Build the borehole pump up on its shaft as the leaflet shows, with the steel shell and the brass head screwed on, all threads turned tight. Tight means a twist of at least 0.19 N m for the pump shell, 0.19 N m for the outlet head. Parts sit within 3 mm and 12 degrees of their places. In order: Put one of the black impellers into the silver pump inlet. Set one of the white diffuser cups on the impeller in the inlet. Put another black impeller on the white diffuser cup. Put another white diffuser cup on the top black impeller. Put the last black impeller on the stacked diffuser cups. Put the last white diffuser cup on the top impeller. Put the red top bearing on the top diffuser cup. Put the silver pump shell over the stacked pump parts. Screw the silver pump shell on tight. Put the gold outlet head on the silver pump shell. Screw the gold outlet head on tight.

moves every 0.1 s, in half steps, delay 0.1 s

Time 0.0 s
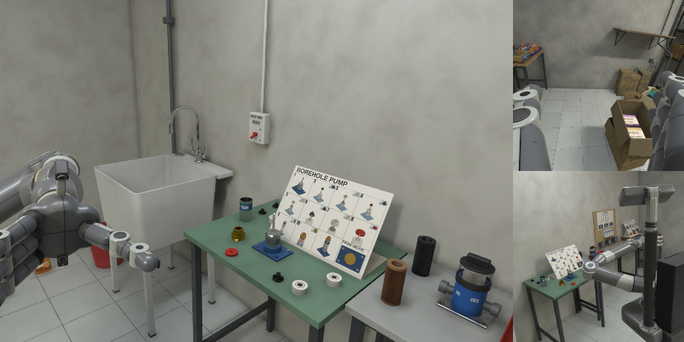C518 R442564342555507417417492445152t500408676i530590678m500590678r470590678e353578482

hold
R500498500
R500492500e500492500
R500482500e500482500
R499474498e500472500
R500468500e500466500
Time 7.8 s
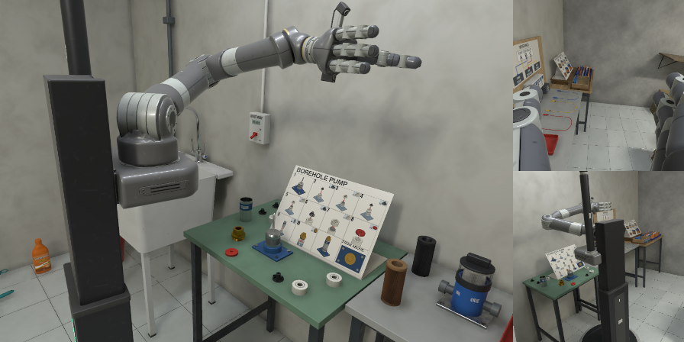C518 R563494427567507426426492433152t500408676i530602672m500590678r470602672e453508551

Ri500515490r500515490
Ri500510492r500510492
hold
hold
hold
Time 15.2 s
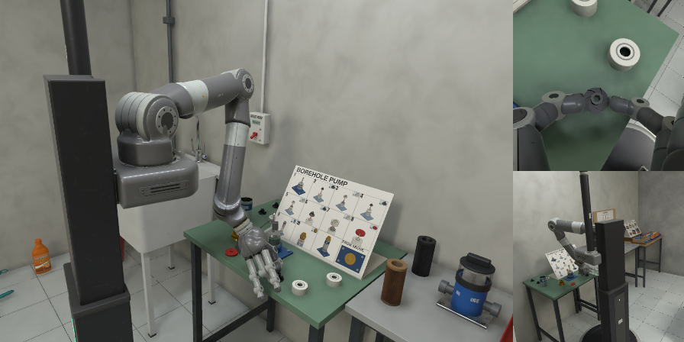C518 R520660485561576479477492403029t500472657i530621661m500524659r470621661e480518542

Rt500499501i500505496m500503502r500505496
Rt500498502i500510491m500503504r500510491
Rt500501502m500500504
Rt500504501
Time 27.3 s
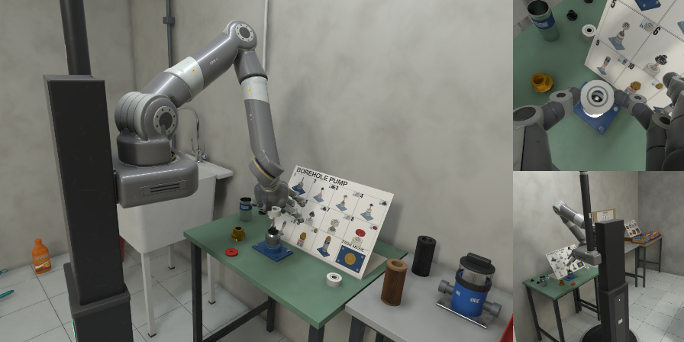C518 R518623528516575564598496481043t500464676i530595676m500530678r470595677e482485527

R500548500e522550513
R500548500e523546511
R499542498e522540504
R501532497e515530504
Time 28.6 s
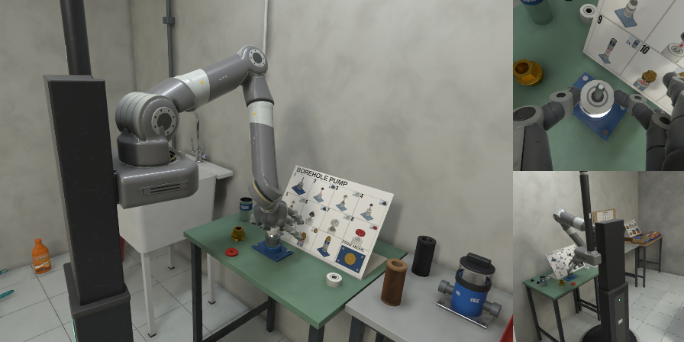C518 R518639528516575564598496481043t500464676i530595676m500530678r470595677e491501530

Rt500456504i500523486m500539505r500523486
Rt500453499i500523485m500556499r500523485
Rt500462495i500515488m500544496r500515488
Rt500481496i500508493r500508493
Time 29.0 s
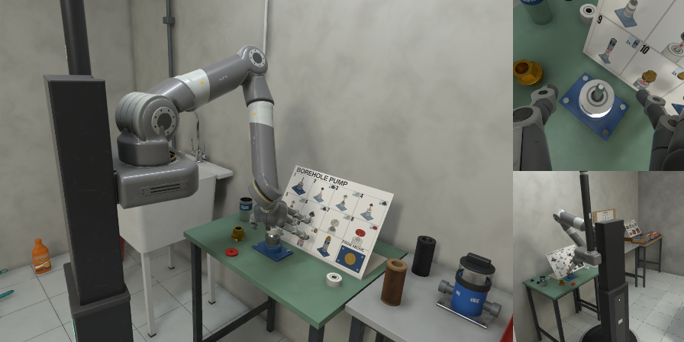C518 R518639528516575564598496481130t500423681i530619662m500576682r470619662e491501530

Rt500490497
Rt500494497
R500496500t500501498m500497499r500501499
R498474510t500510499m500489500
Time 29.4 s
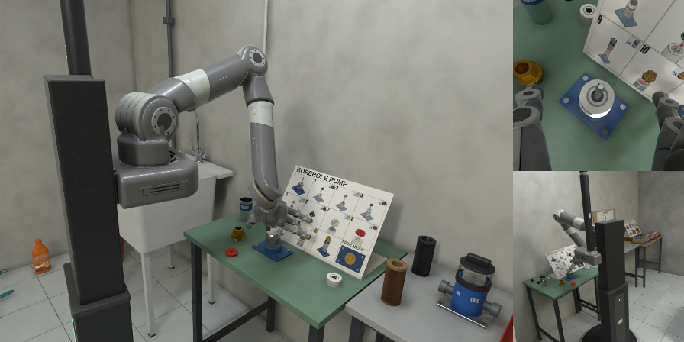C518 R518639528516575564598496481152t500409677i530624657m500590679r470624657e491501530

R495448525t500511499m500489499e457446508
R486436556t500510499m500490499e429430515
R479438587t500508499m500490499e411426515
R477450606t500507500m500488500e407436515
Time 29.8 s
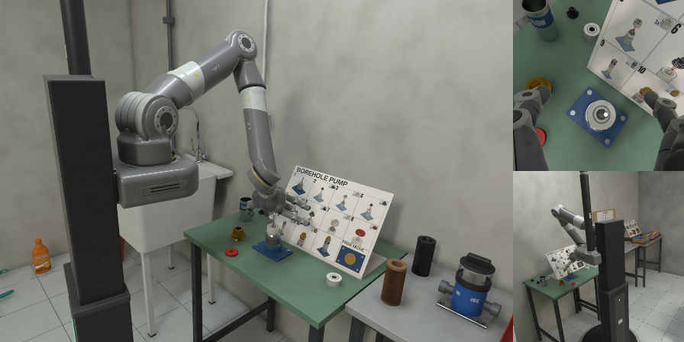C518 R516628537516575564598496480131t500421676i530624657m500575678r470624657e482491531

R475458611501500497500t500507500m500488500e411450514
R474462614t500507500m500487500e415458509
R474462614503502496500t500507500m500488500e420464505
R473462612503504496500t500508500m500488500e425468502
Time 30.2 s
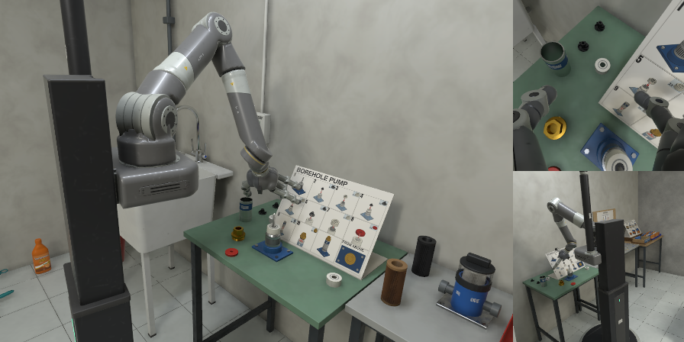C518 R511619561517574565598495480107t500429676i530624657m500560678r470624657e462479534

R473462612503506496500t500508500m500488499e428474500
R474464614503506496500t500509500m500488494e433480500
R476468613503506496500t500510500m500488489e441488503
R484482615503508496500t500510500m500487484e453506513
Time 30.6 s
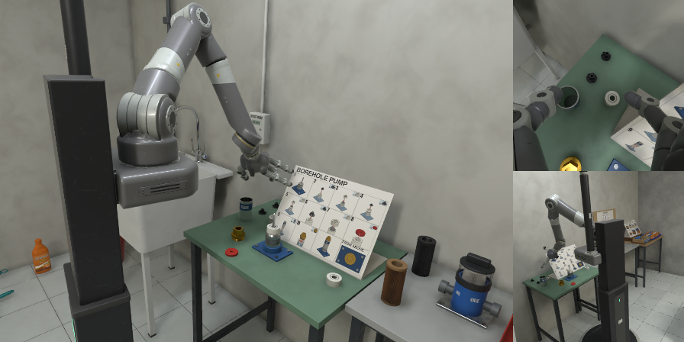C518 R505611587521573565597493476083t500438676i530624657m500544674r470624657e447473534

R494504613501508497500t500510500m500495493e467530528
R517542592501508497500t500509499m500496494e488562547
R539576570503506496500t500511492m500498497e512592559
R556594553503506496500t500512487e529606557
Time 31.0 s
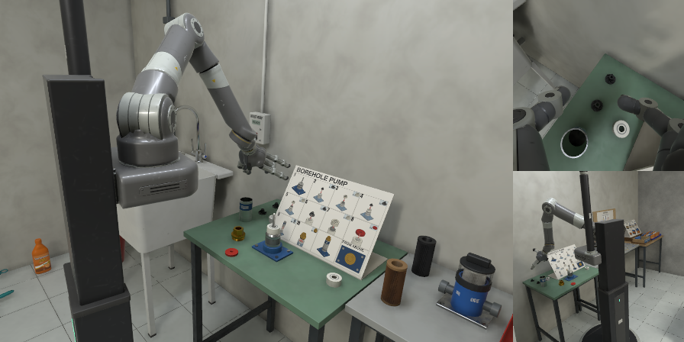C518 R506615609526572564595492470062t500449676i530624657m500534662r470624657e440479540

R562596547503506496500t500512484e538610548
R563594545t500509492m500498499e546610537
R560592544t500503503i500497503m500494498r500497503e551604526
R553578534t500498503i500501500m500501500r500501500e544588516
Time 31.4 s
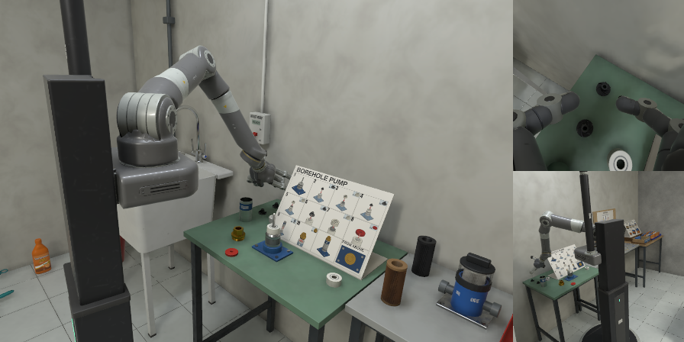C518 R519636621529571564594491468045t500464661i530624657m500532660r470624657e448502550

R540558522t500500496m500502501e531568509
R523530511t500501496i500501499m500501500r500501499
R509510500t500502499i500496503m500494498r500496503
Rt500501498i500500499m500501500r500499500
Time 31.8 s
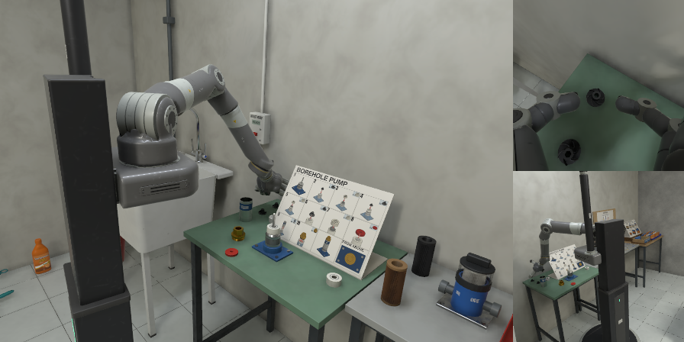C518 R526646626529571565594491468044t500464660i530624657m500532660r470624657e456517552

Ri500501499r500501499
Rt500500498
hold
hold
hold
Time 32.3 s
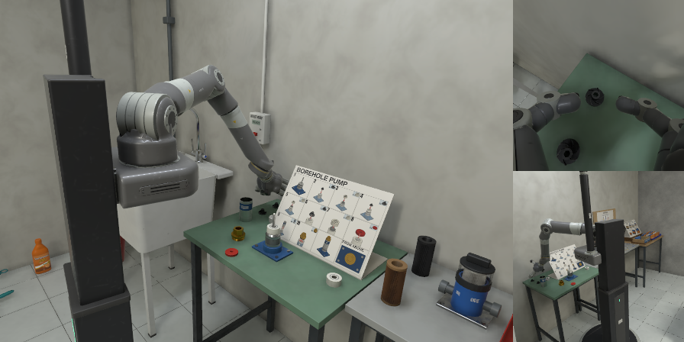C518 R526646626529571565594491468044t500465658i530624657m500533660r470625657e456517552

R502502499
hold
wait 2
R504516509t500507500m500495501
R509536518
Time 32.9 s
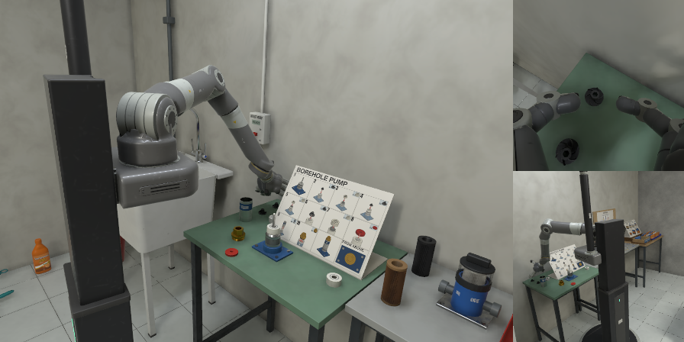C518 R526646626529571565594491468045t500465658i530624657m500533660r470625657e456517552

R510548520500502500500m500495500
R507550514t500504500m500495500e506554504
R502540508t500500499i500499501m500496498r500499501e500548504
R501526502t500501500i500501500m500497500r500501500e496528502
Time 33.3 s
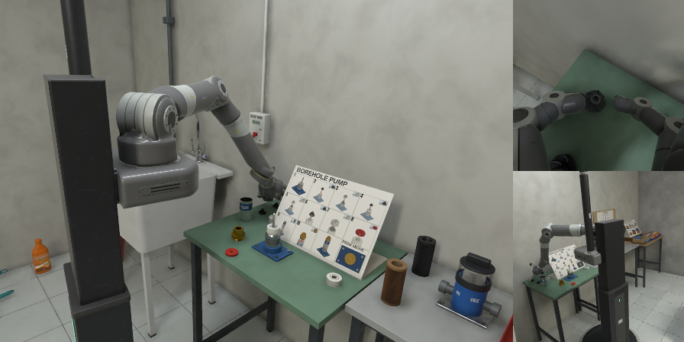C518 R528656630530571564594491467032t500471658i530624657m500527660r470625657e459527553

R500512500t500500499i500500501m500496499r500499501
Rt500504498i500494505m500492497r500494505
Rt500501499i500499500m500498499r500499500
Rt500501500i500502498m500503501r500503497
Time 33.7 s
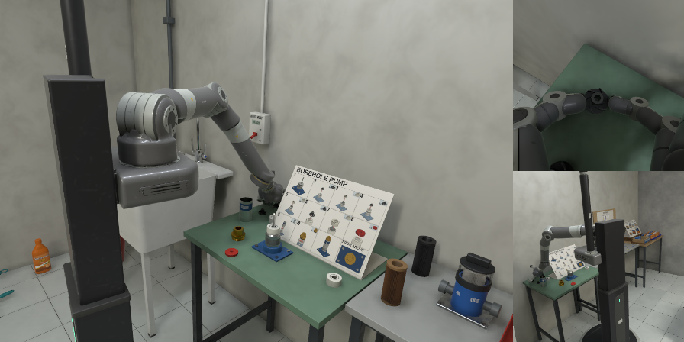C518 R528660630530571564594491467026t500473657i530623659m500522659r470621661e459531553

Rr500507494
Rt500500501
hold
hold
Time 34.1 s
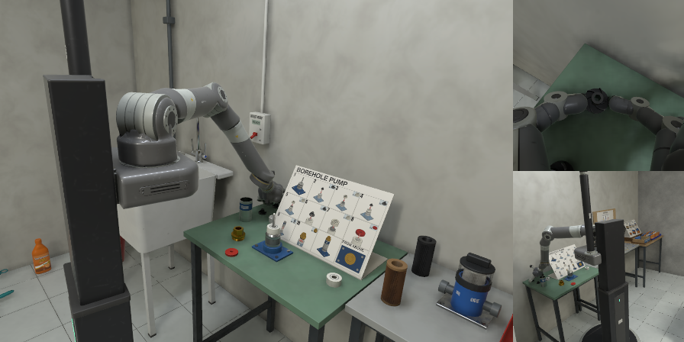C518 R528660630530571564594491467027t500474658i530625657m500524660r470621660e458531553

Rr500502498
hold
Rr500502498
Rr500503497
hold
R500500500
R500502500503498501500t500505500m500495500r500502498
hold
R502500499500500500500
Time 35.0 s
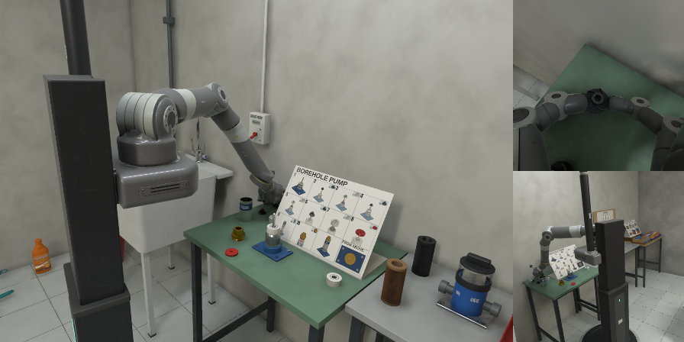C518 R528660630529570565594491467026t500474658i530625657m500524660r470622659e459532553

Rt500503500m500495500
Rt500503500m500495500
Rt500503500
Rt500504499m500495500
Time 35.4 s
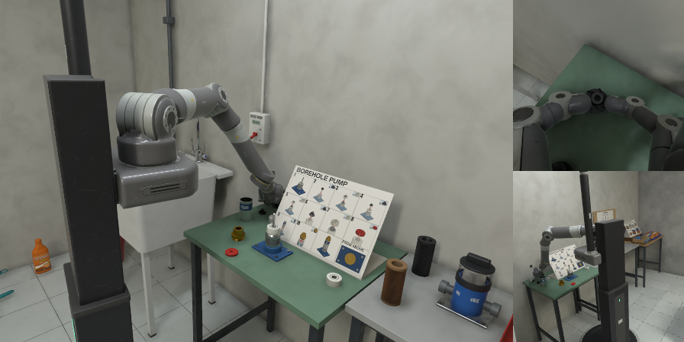C518 R528660630529570565594491467015t500479658i530625657m500517660r470621660e459532553

Rt500504499m500495500
Rt500504500
Rt500499500m500499500
Rt500501499i500498502m500497498r500502498
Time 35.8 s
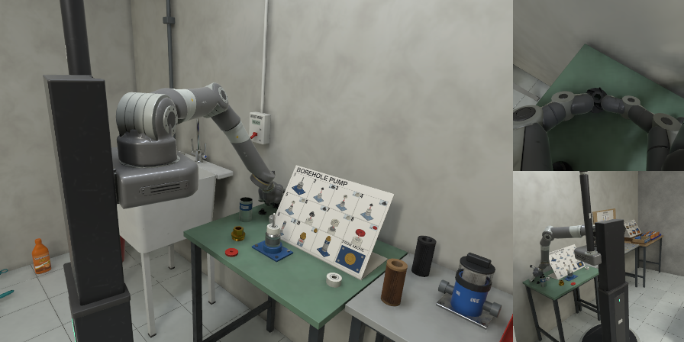C518 R528660630529570565594491467008t500482659i530625657m500514661r470621660e459532553

Rt500502497i500493506m500494496r500498502
R500486500500502500500t500503498i500493506r500493505
R500458500500506500500t500504498i500492506m500494497r500492506
R498424501500518500500i500492506r500492506e460434505
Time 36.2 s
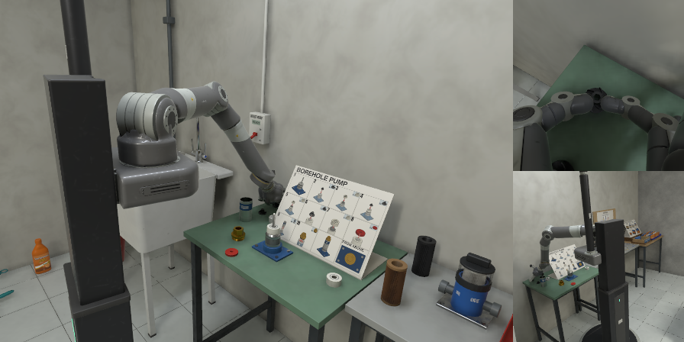C518 R528658630530570565594491466008t500481658i530619662m500513660r470616664e459531553

R496398500500538500500i500492506r500492505e426422508
R495386503500554500500i500492505r500492505e400424506
R495388498498562501500i500492505r500493504e387442503
R492400484498564501500i500492505r500493504
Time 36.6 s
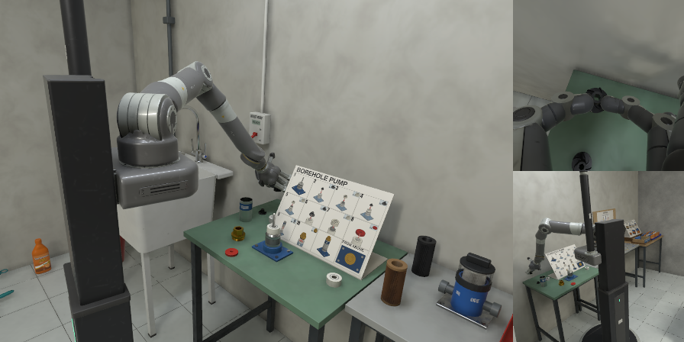C518 R528635630548570553579492439008t500481658i530609669m500513660r470606671e445515554

R487414466500566500500i500492505r500493504
R483436448499568498500i500492504
R480460434497568499500
R478482426497566499500e429536497
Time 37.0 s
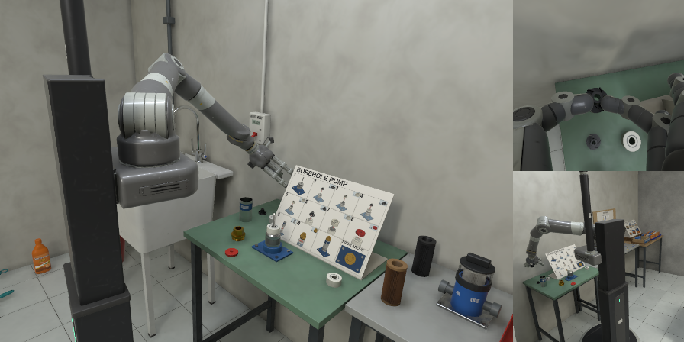C518 R526619620566571524541493409008t500481658i530599675m500513660r470600675e422509553

R482494424499566498500i500496501r500498500
R484498423499568498500
R483500426497568499500i500498501r500498501e480560505
R485502425497566499500r500497501e495556507
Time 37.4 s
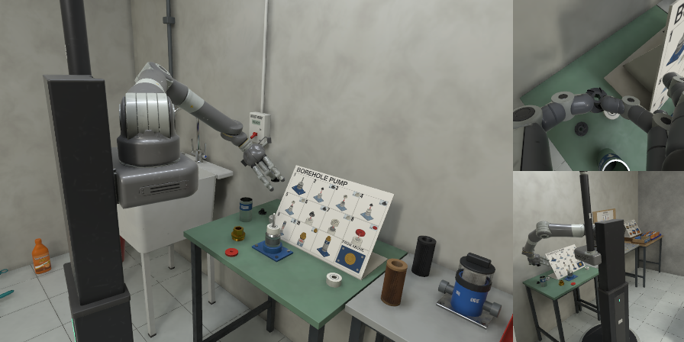C518 R522617602569571490492493401008t500481658i530594676m500513660r470597675e410517553

R485504425497566499500e506558508
R488502423498566501500e521552510
R487504421498566501500e527552509
R491502420498568501500e534550510
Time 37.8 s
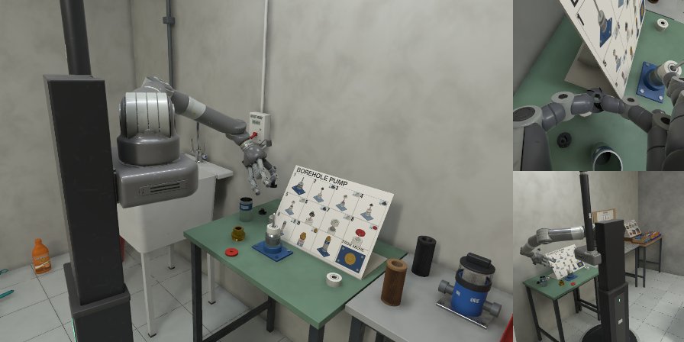C518 R518617585556571458446493416008t500481658i530594676m500513660r470594676e410528554

R494502418498568501500
R497502414498566501500
R501502408498566501500
R503502400498566501500
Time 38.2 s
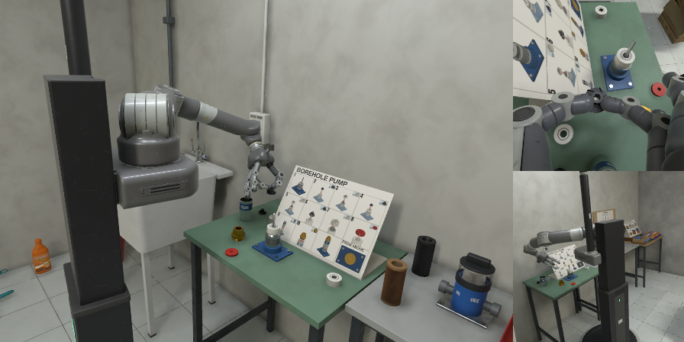C518 R516618566529571436412493453008t500481658i530594676m500513660r470594676e419534556

R510502394498568501500
R511504389498564501500
R511506387499558503500
R507510402500546500500
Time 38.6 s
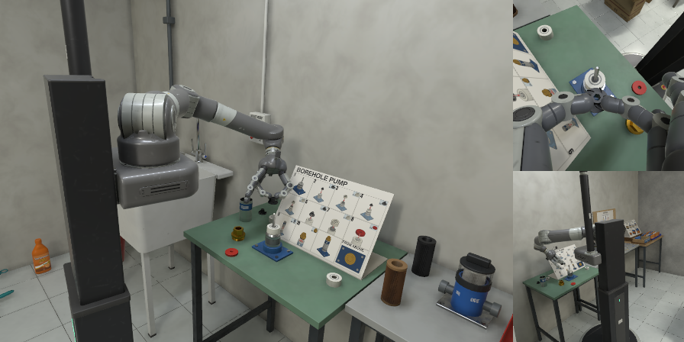C518 R517618542496571430400493499008t500481658i530594676m500513660r470594676e433534557

R506516432500526500500
R503516461498512501500e482624491
Re470628490
hold
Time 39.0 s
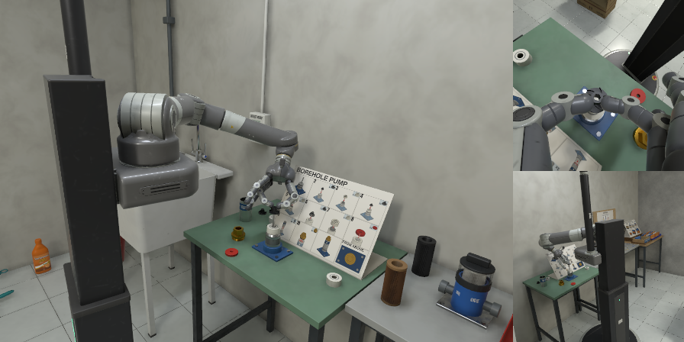C518 R518621529482571432402493518008t500481658i530594676m500513660r470594676e438541556

R500502500
hold
hold
R501500502
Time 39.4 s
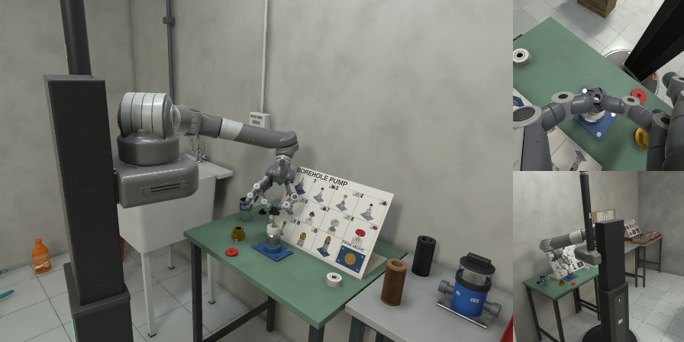C518 R518621529483571432402493517008t500481658i530594676m500513660r470594676e436550555

R502500504
R502506504
R501514502e503522496
R500522500
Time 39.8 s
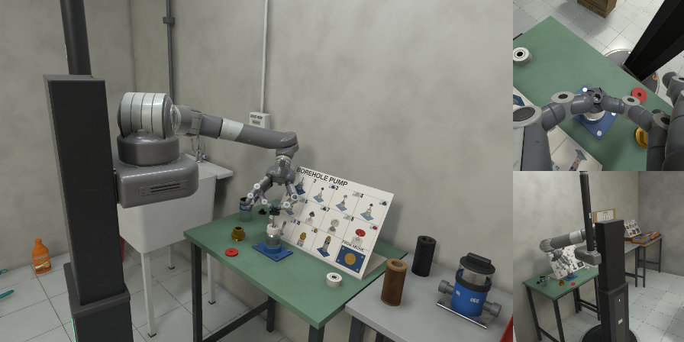C518 R518622530482571432402493518008t500481658i530594676m500513660r470594676e436551555

R500528500
R500536500
R501544497e509518496
R502540499e510508497
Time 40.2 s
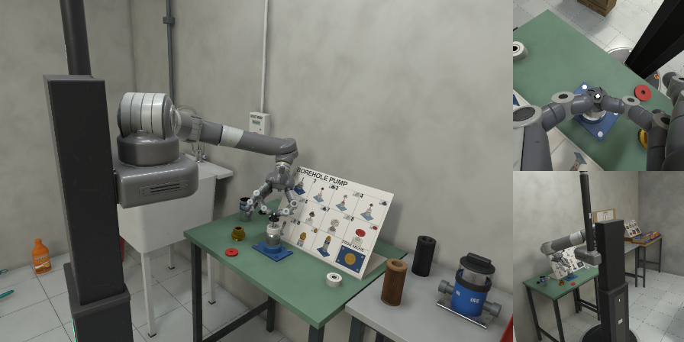C518 R518630530483571431402493518008t500482658i530594676m500513660r470594676e437556554

R500530500e506502499
R500516500e503498501
R500504500
hold
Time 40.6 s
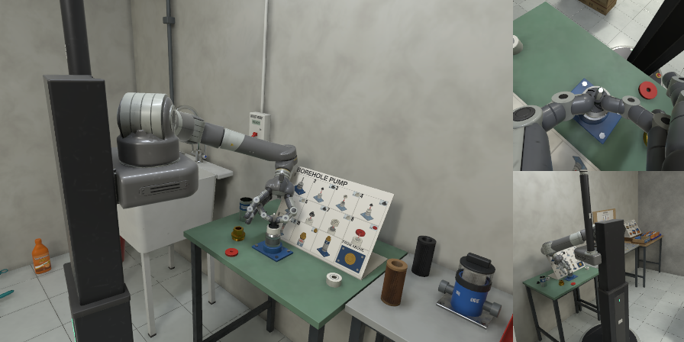C518 R518635530483571431402493517008t500482658i530594676m500513660r470594676e439557554

hold
Rt500501501i500502499m500496500r500502499
Rt500486513i500510495m500513513r500510495
Rt500458523i500519489m500544522r500517491
Rt500436519i500519489m500564518r500523486
Rt500436512i500516489m500561505
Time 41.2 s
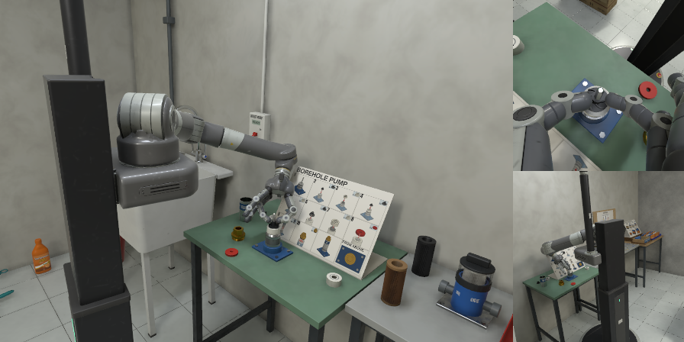C518 R518633530483571432402493517027t500477666i530604672m500528674r470603672e438556554

Rt500452498i500513490m500536496r500513490
Rt500477494i500509492m500517495r500508494
Rt500489496
Rt500494498
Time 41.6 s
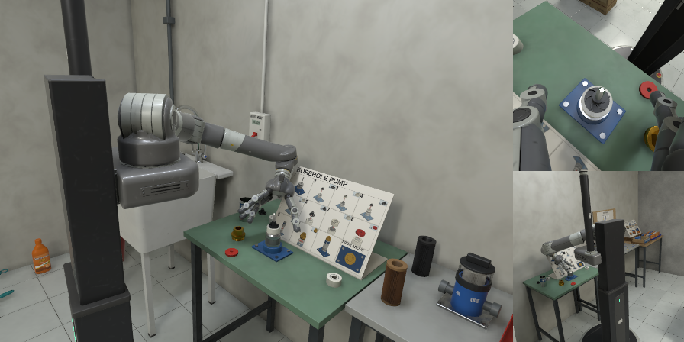C518 R518635530483571432402493517152t500412678i530622659m500588679r470623659e439557554

hold
Rt500499500i500501500e504476504
Rt500501500e515460508
Re517458507
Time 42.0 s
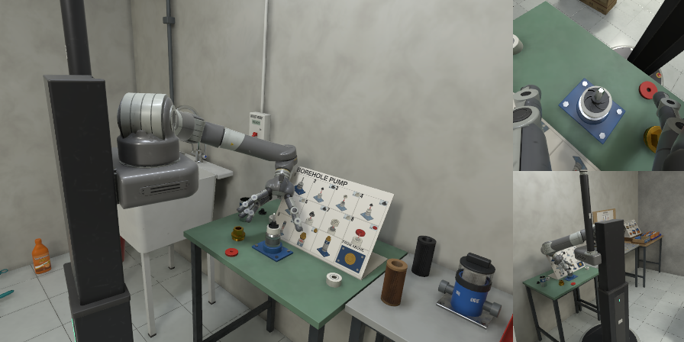C518 R518635530483571432402493518152t500406676i530625656m500590678r470625657e439555554

Re512460505
R500494500500498500500t500504500m500495500e512462505
R505472493500490500500t500512500m500488500e496458506
R514454484500480500500m500488500e471458505
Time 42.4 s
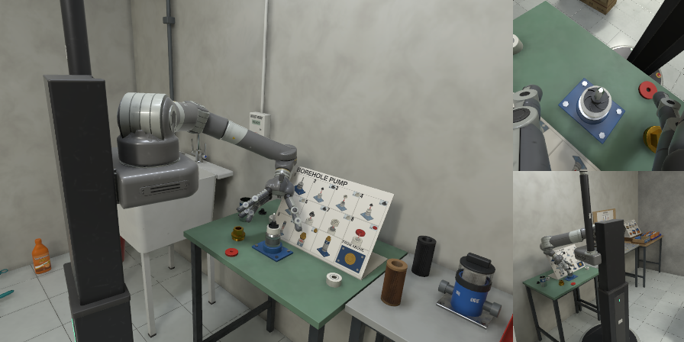C518 R518635530483571432402493517152t500409676i530625657m500589678r470625657e442546555

R529462463499460498500t500510499m500489499e449476505
R542482445499442498500t500508499m500489500
R546502444499436498500t500507500m500488500
R543514447499436498500t500507500m500488500
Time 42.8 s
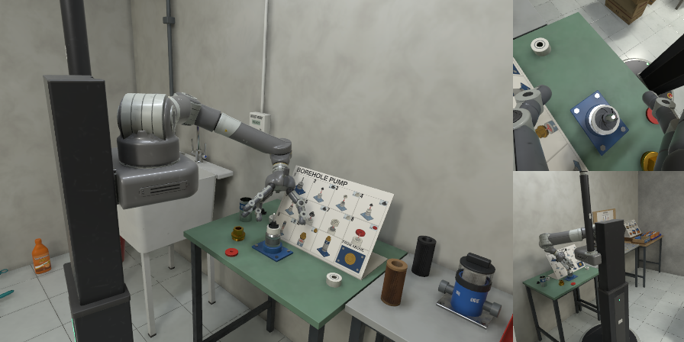C518 R525628522503571430401493488127t500422676i530625657m500573678r470625657e433540557

R536522451501438497500t500507500m500488500
R533520454501440497500t500507500m500488500
R529516461501444497500t500508499m500488500
R526514467501452497500t500509499m500488500
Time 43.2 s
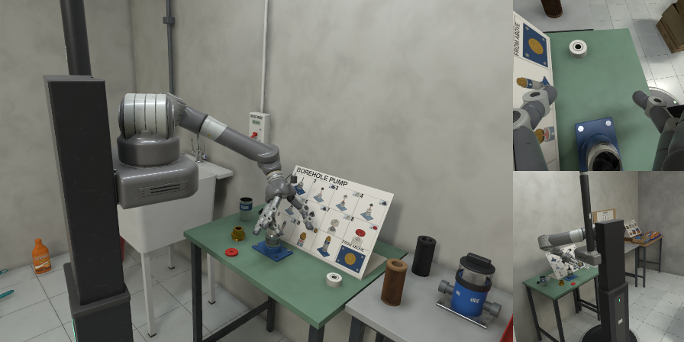C518 R534632512535571439417493445104t500430676i530625657m500558678r470625657e420541556

R524514468502456499500t500509500m500495500
R521514471502462499500t500509500m500495500
R517510476501470497500t500510500
R512508480501476497500t500510500
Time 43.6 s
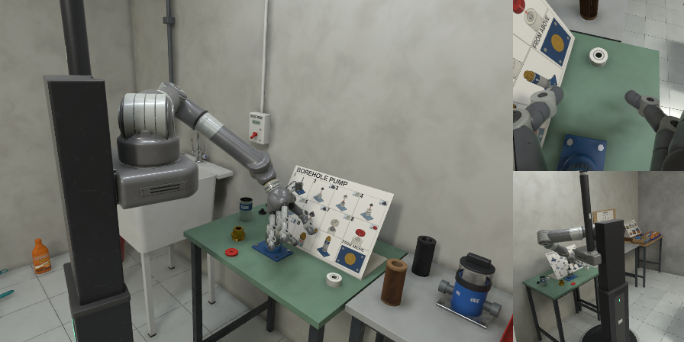C518 R540635505553571454440494420085t500439676i530625657m500548678r470625657e423531556

R511510481500478500500t500510500
R512508479500478500500t500501500i500499501m500495500r500499500e635390470
R514504479502478499500t500501500i500499500m500499500r500500499e648396452
R520504481502474499500t500503500m500497500r500500499e643422442
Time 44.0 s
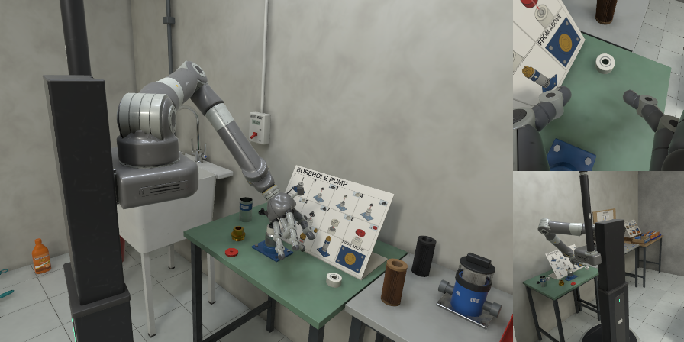C518 R543637500561571464455493411072t500449676i530625657m500545678r470624658e444512553

R522508478502470499500i500502498m500502500r500501499e628452442
R521512476503468501500i500503497e613476443
R522514473503468501500i500503497r500500501e599492448
R530516462503462501500i500505496r500501500
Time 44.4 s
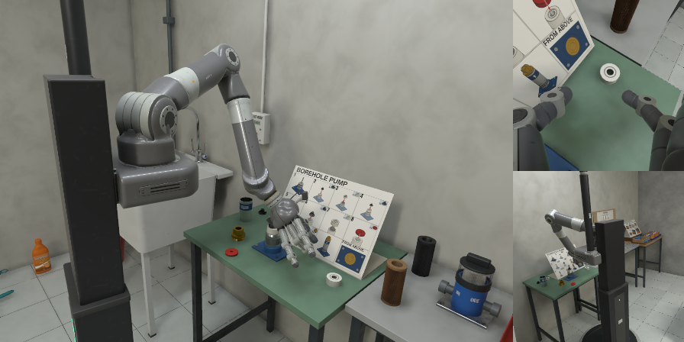C518 R547638496567571479476494403070t500451676i530621660m500544678r470624657e471500542

R540522451503452501500i500505496
R542526445503454501500
R538524447503464501500r500499501e589540433
R531518460503478501500
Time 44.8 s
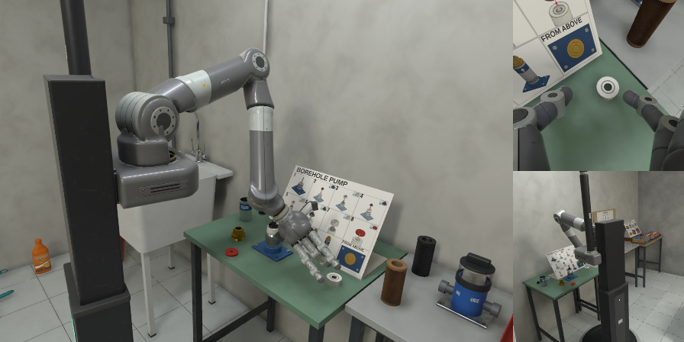C518 R555643487570571501507495400070t500452676i530624658m500545678r470625656e495504527

R513510478501490502500
R504504491
hold
hold
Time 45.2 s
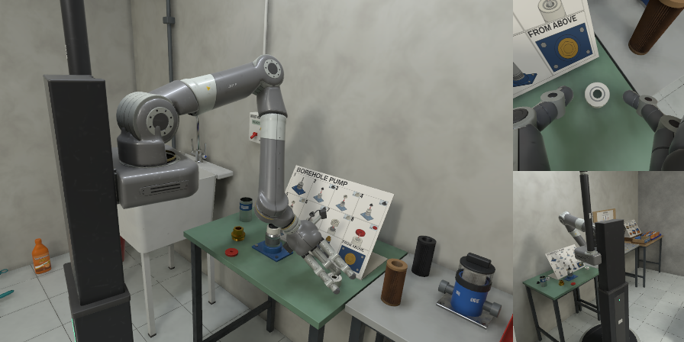C518 R560645482569571509518496402070t500452676i530625657m500545678r470625657e503508521

R513516498t500501500m500499500
R522534500t500505499i500498502m500493499r500499501
R521548501500502500500t500503500i500499500m500497500r500500499e511552504
R511550499t500505499i500499501m500493499r500499500
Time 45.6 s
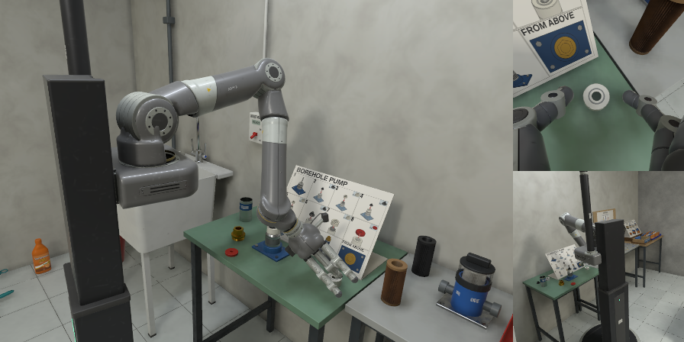C518 R562649482569571509518496402067t500453676i530625657m500544678r470624657e505512520

R503540501t500501500i500501499m500501500r500502498
R500526500i500504496r500503497
R500514500i500502498m500503501r500503497
Ri500503498r500505496
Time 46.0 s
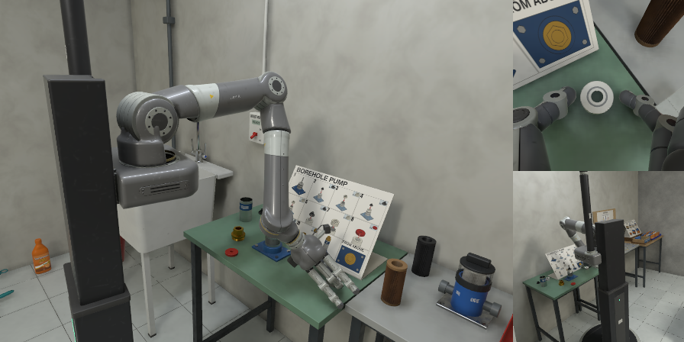C518 R564658482570571509517496402062t500456675i530623659m500541677r470621660e507521520

hold
Ri500502498r500505496
Rt500504501m500496500
Rt500512501m500488500
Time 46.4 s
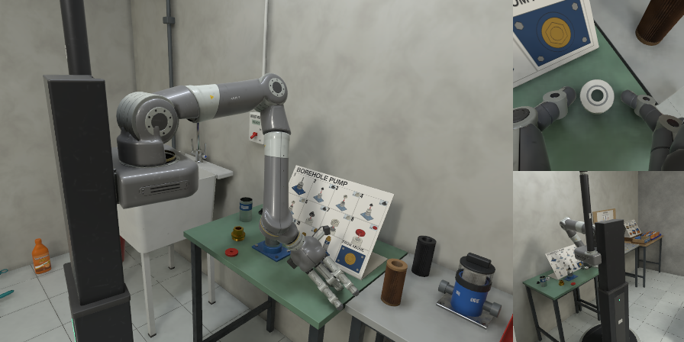C518 R564659482570571509517495402064t500456675i530625657m500543678r470623658e507521520

Rt500512500m500488500
Rt500512500m500487500
Rt500503499i500499501m500496499r500499501
Rt500504498i500495505m500492497r500496503
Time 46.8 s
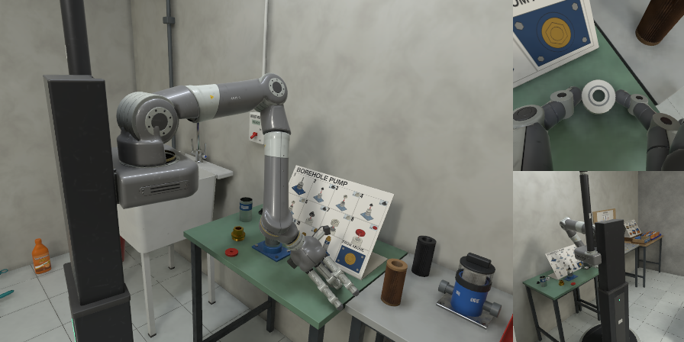C518 R564658482570571509517495402044t500466676i530625657m500533679r470625657e507521520

Rt500507498i500493506m500487496r500493506
Ri500493506m500488497r500493506
R500496500t500509498i500492506r500492506
R498482501i500492506r500492506
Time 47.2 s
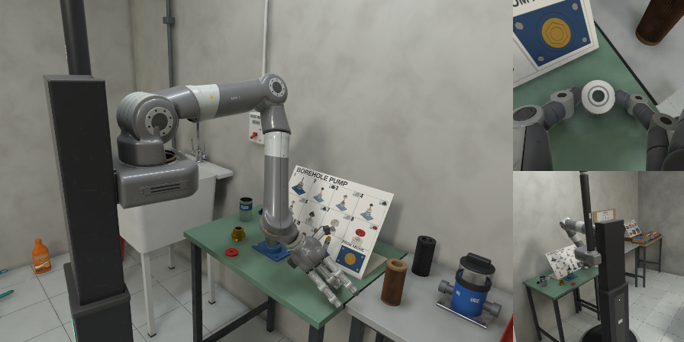C518 R564658482570571509517495402043t500465676i530619662m500531678r470619662e507521520

R496464504502498499500i500492506r500492506
R487440513500486500500i500492505r500492505e487448500
R473420522499472498500i500493505r500492505e480432501
R455420540500460500500e482430491
